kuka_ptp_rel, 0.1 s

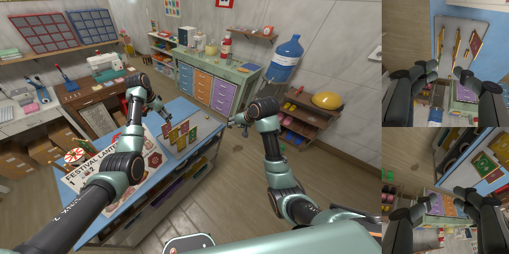R joints 20 19 117 20 -106 -66, 562 -307 318, 50 1 -87, 22 96 14, 26, tips 0 -22 146, 12 21 146, -12 21 147. L joints 53 -14 64 9 -106 -127, 666 45 329, 14 -32 -94, 78 62 -9, 26, tips 0 22 145, 12 -21 147, -12 -20 146. Torso joints 842. Base. Camera 134 -15 803, 68 -10 -73, -15 -99 0

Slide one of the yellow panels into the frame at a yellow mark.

R: PTP_REL {A1 -0.04, A2 0.20, A3 -0.04, A4 0.22, A5 0.11, A6 0.10}
R: GRIP(26.4)
L: PTP_REL {A1 0.03, A2 -0.08, A3 -0.07, A4 -0.09, A5 0.04, A6 0.02}
SET_base({forward -2.5, left -3.0, turn_left -1.35})
